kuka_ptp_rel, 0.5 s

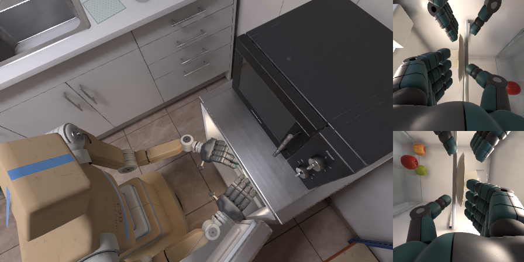R joints 6 4 92 116 -18 -115, 640 -170 520, 95 32 3, -4 3 100, 36, tips 0 -32 180, 43 29 184, 14 29 184, -14 29 184, -43 29 184. L joints 22 -2 75 100 -45 -104, 654 -31 531, 63 -77 7, 4 -5 -100, 36, tips 0 33 180, 43 -29 183, 14 -29 183, -14 -29 183, -43 -29 183. Torso joints 193. Camera 440 -246 1593, 10 39 -92, 88 -47 -10

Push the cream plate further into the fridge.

R: PTP_REL {A1 -1.91, A2 -2.54, A3 -0.84, A4 1.89, A5 -1.24, A6 -3.91}
R: GRIP(35.7)
L: PTP_REL {A1 -7.87, A2 2.52, A3 9.79, A4 -0.64, A5 -2.38, A6 3.91}
